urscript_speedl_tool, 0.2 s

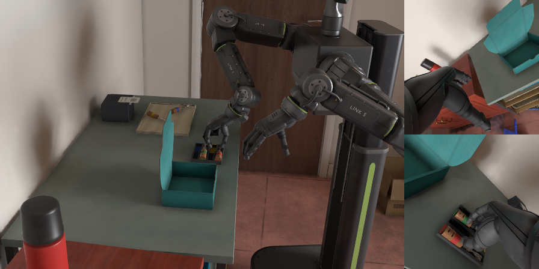R 65 732 1516, 0 100 0, -99 0 12, 25, tips 12 20 104, 20 59 106, 5 58 105, -9 34 55, -18 33 49. L 168 533 1067, 0 100 0, 100 0 8, 81, tips 13 10 103, 18 -89 104, 3 -90 105, -11 -90 102, -24 -88 86. Base. Camera 787, 1 42 91, 100 -2 0

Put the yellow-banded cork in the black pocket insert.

speedl(in_tool([-0.182, 0.153, -0.045, -0.01, 0.01, -0.52]), a=5) # right
rq_move(176) # right
set_thumb([0.000, 0.000, 0.000]) # right
set_index([0.000, 0.000, 0.000]) # right
set_middle([0.000, 0.000, 0.000]) # right
set_ring([0.000, 0.000, 0.000]) # right
set_little([0.004, -0.001, 0.005]) # right
speedl(in_tool([0.000, 0.000, 0.000, 0.00, 0.00, 0.00]), a=5) # left
rq_move(0) # left
set_thumb([0.000, 0.000, 0.000]) # left
set_index([0.000, 0.000, 0.000]) # left
set_middle([0.000, 0.000, 0.000]) # left
set_ring([0.000, 0.000, 0.000]) # left
set_little([0.000, 0.000, 0.000]) # left
set_base([0.000, 0.000, 0.00])
